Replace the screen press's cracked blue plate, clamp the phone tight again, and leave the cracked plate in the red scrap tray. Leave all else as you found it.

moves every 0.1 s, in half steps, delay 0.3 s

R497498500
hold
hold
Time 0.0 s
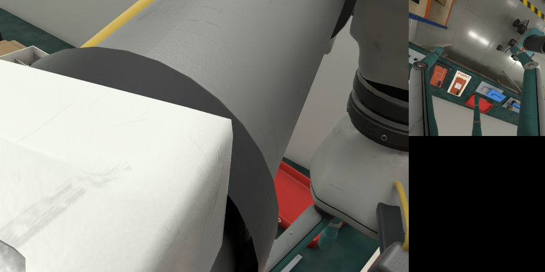C536 R528588308500600500427500568175t500404700i583548700m417548700e472518236

R496496501
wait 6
B505500500
B517500500
B533500500
B547500500
B553500500
B552500500
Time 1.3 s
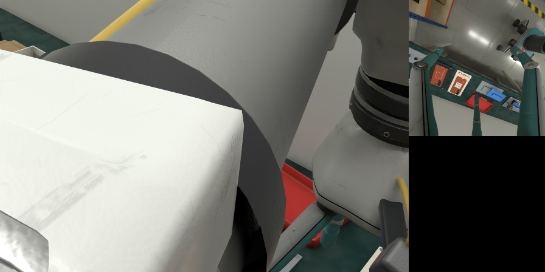C536 R530587309500600500427500568175t500404700i583548700m417548700e474518238

B544500500
B531500500
B515500500
hold
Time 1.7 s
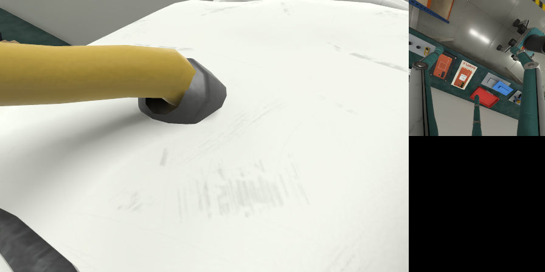C536 R545588326500600500427500568175t500404700i583548700m417548700e488518253

hold
hold
hold
hold
